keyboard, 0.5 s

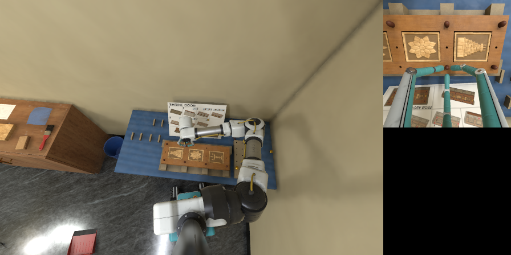R -40 1128 403, -2 100 -6, -81 2 59, 19, tips 0 -16 199, 14 9 200, -14 7 199. Base. Camera 1236, 0 90 43, 100 0 0

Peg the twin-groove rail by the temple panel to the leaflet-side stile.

> a1 r2 s1 i2 x6 thumb 0 2 0 index -3 -3 -1 middle 3 -1 0
